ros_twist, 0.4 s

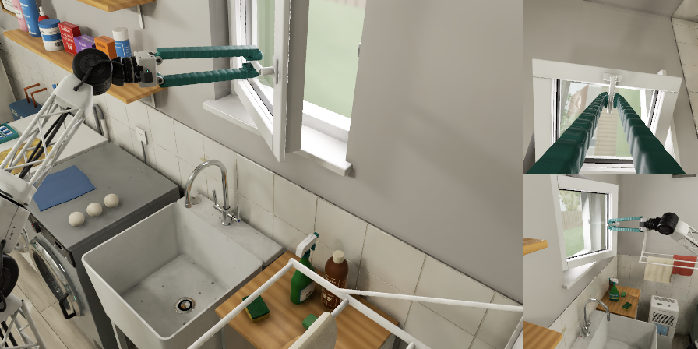R 824 -80 836, 91 -42 -8, -7 4 -100, 14. Camera -9 -897 1300, 59 55 -59, 68 -73 0

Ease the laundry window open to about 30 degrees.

twist: {linear: {x: -0.010, y: 0.007, z: 0.000}, angular: {x: 0.00, y: 0.02, z: -0.02}}
gripper: {position: 0.000}
